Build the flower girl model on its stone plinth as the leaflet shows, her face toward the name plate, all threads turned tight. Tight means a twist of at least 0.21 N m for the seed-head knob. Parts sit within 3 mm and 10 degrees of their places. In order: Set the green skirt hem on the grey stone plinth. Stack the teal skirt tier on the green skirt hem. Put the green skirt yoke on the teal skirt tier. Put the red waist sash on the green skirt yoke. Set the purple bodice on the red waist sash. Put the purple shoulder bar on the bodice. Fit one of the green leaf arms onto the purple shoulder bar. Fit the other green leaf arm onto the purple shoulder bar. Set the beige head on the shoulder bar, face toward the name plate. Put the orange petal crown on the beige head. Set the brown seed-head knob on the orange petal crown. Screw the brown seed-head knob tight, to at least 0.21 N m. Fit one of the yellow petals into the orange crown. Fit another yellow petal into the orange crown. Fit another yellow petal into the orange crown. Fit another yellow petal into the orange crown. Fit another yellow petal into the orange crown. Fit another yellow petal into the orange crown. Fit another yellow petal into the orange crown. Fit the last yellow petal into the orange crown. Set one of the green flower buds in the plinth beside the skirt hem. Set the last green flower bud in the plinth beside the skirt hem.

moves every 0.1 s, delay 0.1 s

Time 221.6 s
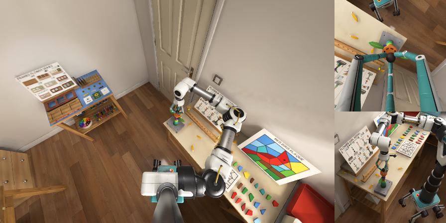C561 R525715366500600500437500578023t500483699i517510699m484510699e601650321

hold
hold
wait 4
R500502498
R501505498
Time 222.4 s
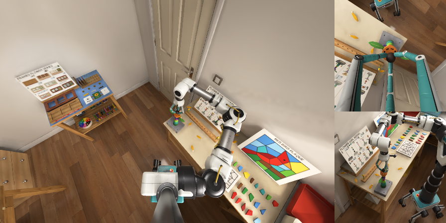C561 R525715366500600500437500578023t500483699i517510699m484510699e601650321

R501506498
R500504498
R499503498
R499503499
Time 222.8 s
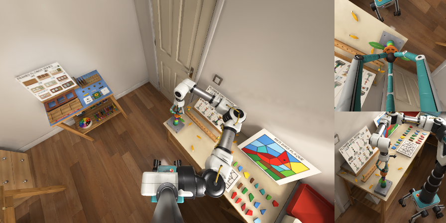C561 R525717366500600500437500578023t500483699i517510699m484510699e601651321

R499502499
hold
hold
hold
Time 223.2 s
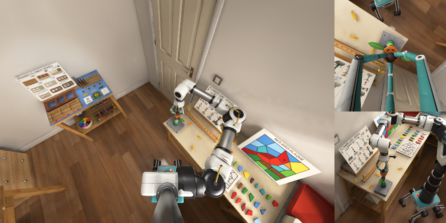C561 R526718366500600500437500578023t500483699i517510699m484510699e602652321

R499501499
R499503499
R499503499
R498502499
hold
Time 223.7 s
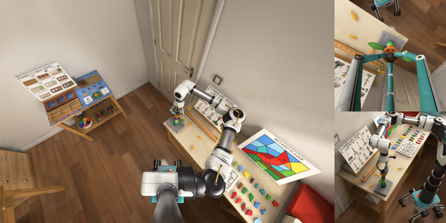C561 R526720366500600500437500578023t500483699i517510699m484510699e602652321

Rt500509497i485492495m515494495
hold
hold
R499499499501522499500t500508498i487493496m513495496
R499499499501545499500t500507498i488494496m512496496
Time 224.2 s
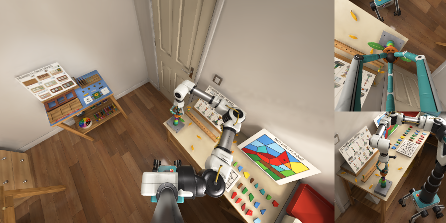C561 R525720366500600500438500579023t500483699i517510699m484510699e601652321

R498499499500561500500t500506498i488495496m510495496
R498500499500565500500i488496496
R499500499500566500500m509495497
R499499499500567500500t500506499m508496498
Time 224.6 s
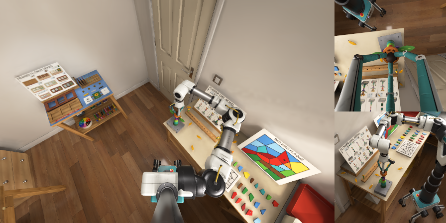C561 R525720366501600500505500600024t500483699i517509699m485510699e601653321

R499499499500567500500t500505499i489497497
R500499500500567500500
R500499499500566500500e503495498
R500499499500566499500m507496498
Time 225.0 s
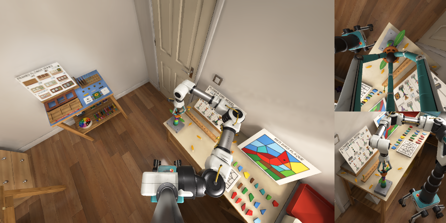C561 R525720366500600499577501564024t500483699i517509699m485510699e601653321

R500499499500566499500
R501500499500567499500
R501500499500567500500
R501500498500567500500
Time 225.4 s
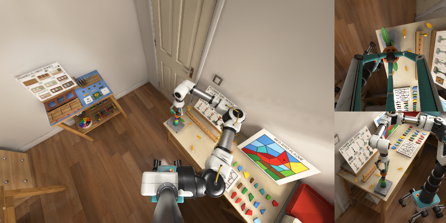C561 R525720366500600499599500488024t500482699i517509699m485509699e602652321

R501500498500566499500
R501500498500566499500e502497499
R501499498500566499500
R501499498500567500500
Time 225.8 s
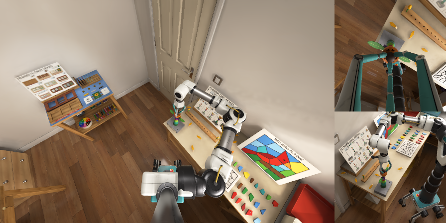C561 R526720366499600500559500419024t500482699i517509699m484509699e602651321

R501499497499567500500
R501500497499567500500
R500500497499566499500
R500500497500566499500e501497499
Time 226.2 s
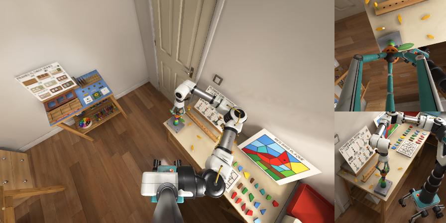C561 R526720366498600500481500402024t500482699i516509699m484509699e603650320

R500499497500566499500
R500499497500567500500
R499500497499567500500
R499500497499567500500i490495497m509497497
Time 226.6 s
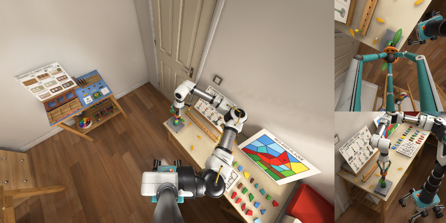C561 R526720366499600501415500447024t500482699i516510699m483509700e603649320

R499499498499566500500e499496500
R499499498500562500500i491495497m510497497
R499499498500544500500
hold
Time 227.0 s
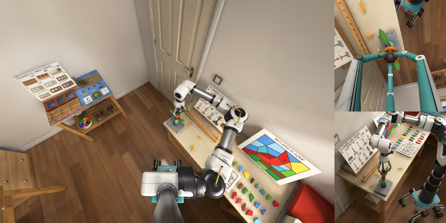C561 R526719366500600501403500523024t500483699i516510699m484510699e602647320

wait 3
Rt500504499i493497498m507496498
Rt500501499i498499499m502499499
Rt500499500i501500500m499500500
Rt500499500i501501500m499501500
Rt500498500i501501500m499501500
Rt500497500i502501500m498501500
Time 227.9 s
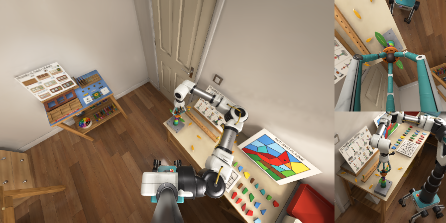C561 R526719365500600501406500534028t500481699i518511699m482511700e602647320

Rt500496500i503502500m497502500
Rt500496500
Rm499500500
Ri501500500
hold
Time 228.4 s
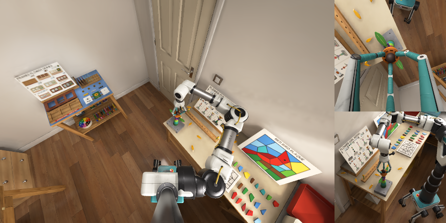C561 R526719365500600501406500534036t500476699i521512699m479513700e602647320

hold
R499499499500496500500
R499499499500476500500
R499499499500453500500
R499499499500436500500
R499499499500430500500
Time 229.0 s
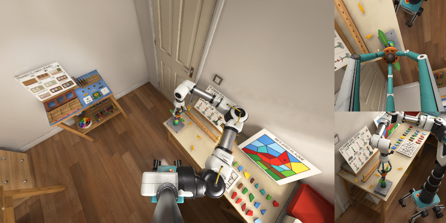C561 R526719365500600501400500508036t500476699i521512699m479513700e602648320

R499499499501429500500e502503499
R499499499501428500500
R499499499501428500500
R498499498500428500500
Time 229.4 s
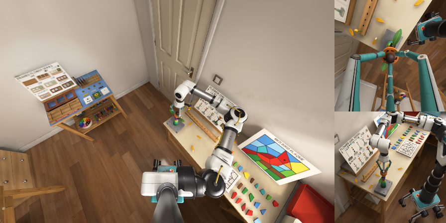C561 R526720366499600501429500429036t500476699i521512699m479513700e602649320

R499499499500429500500
R499499499500428500500e500500501
R499499499501428500500
R498498499501428500500
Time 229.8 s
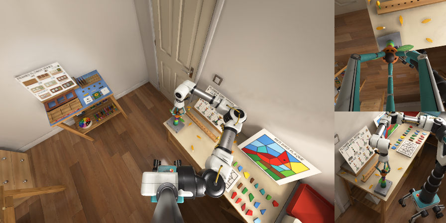C561 R526720366499600499510500401036t500476699i521512699m479513700e602651320

R498498499500429500500
R499499499500429500500
R499499499500428500500
R499499498501428500500
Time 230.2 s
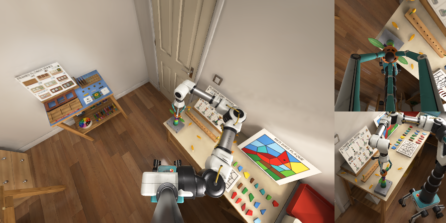C561 R525720366499600499583500445036t500476699i521512699m479513700e602651321

R499499498501428500500
R499499499500428500500e500499500
R499499499500428500500
R498498499500429500500
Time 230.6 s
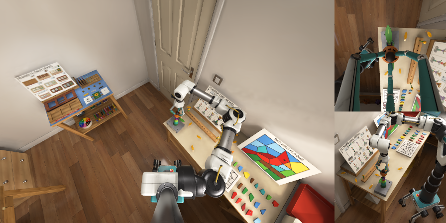C561 R526720366500600499595500530036t500476699i521512699m479513700e601652321

R498499498500429500500
R499499499500428500500
R499499499500428500500
R499499499500428500500
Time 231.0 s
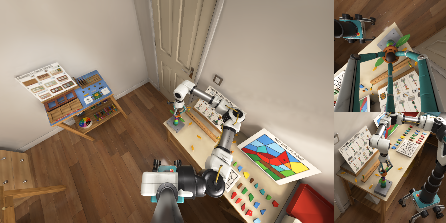C561 R526720366501600500538500593036t500476699i521512699m479513700e601652321

R499499499500429500500
R499499499500433500500
R499498499500453500500e502499499
R499499499500476500500
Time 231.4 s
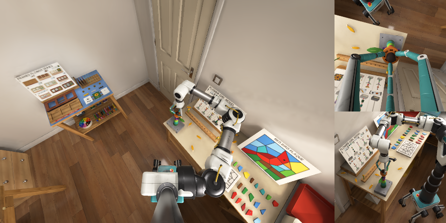C561 R526720366501600500453500588036t500476699i521512699m479513700e601653321

hold
hold
hold
R498498499t500502500i498499500m502498500
R497498499501504500500t500504500i496497500m504497500
